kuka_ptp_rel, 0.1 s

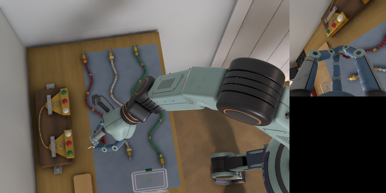R joints 27 30 115 101 36 40, 529 -135 63, 64 27 -72, -67 -27 -70, 1, tips 0 -6 142, 10 0 145, -10 0 145. Torso joints 227. Base. Camera 429 124 1299, -4 -29 -96, -99 10 1

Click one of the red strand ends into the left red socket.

PTP_REL {A1 -1.51, A2 -0.17, A3 0.50, A4 7.32, A5 -3.19, A6 -1.62}
GRIP(16.5)
